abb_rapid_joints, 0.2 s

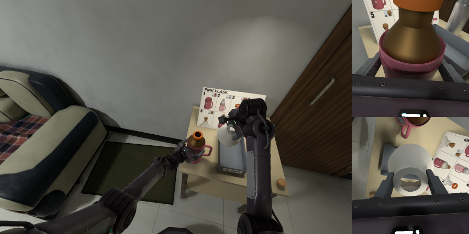R joints 15 -3 6 102 -15 -102 -97, 557 -235 352, 27 0 -96, 93 26 26, 62. L joints 23 -9 -20 30 -21 15 -13, 599 -87 139, 70 -64 -31, -68 -73 0, 105. Torso joints 915. Base. Camera 136 3 904, 67 4 -74, 5 -100 0
T_ROB_R: MoveAbsJ [15.2,-2.8,6.1,102.0,-14.6,-101.5,-97.1], vmax, fine, tool0;
T_ROB_R: g_MoveTo 61.9;
T_ROB_L: MoveAbsJ [22.9,-8.7,-19.5,29.8,-21.1,15.5,-13.0], vmax, fine, tool0;
T_ROB_L: g_MoveTo 105.3;
Set_torso [914.8];
Set_base [0.0,0.0,0.0];

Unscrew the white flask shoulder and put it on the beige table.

T_ROB_R: MoveAbsJ [13.2,-1.4,11.9,104.6,-13.1,-102.0,-96.1], vmax, fine, tool0;
T_ROB_R: g_MoveTo 52.0;
T_ROB_L: MoveAbsJ [22.6,-8.6,-19.5,30.3,-21.2,15.7,-13.0], vmax, fine, tool0;
T_ROB_L: g_MoveTo 94.0;
Set_base [0.1,0.0,0.0];
